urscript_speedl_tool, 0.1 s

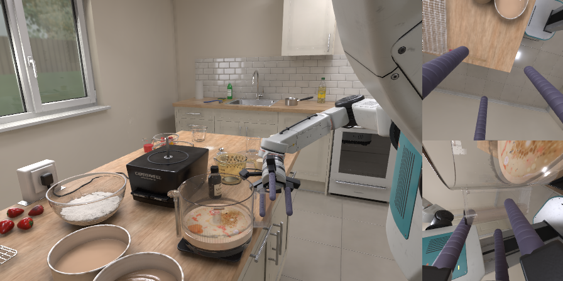R 158 373 655, -16 35 -92, -71 61 35, 64. L -316 52 194, 3 99 15, 100 -4 3, 116. Camera 1388, -1 27 96, 100 2 0

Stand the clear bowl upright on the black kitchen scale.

speedl(in_tool([-0.001, -0.015, -0.163, 0.00, 0.00, 0.00]), a=5) # right
rq_move(26) # right
speedl(in_tool([0.000, 0.000, 0.000, 0.00, 0.00, 0.00]), a=5) # left
rq_move(0) # left
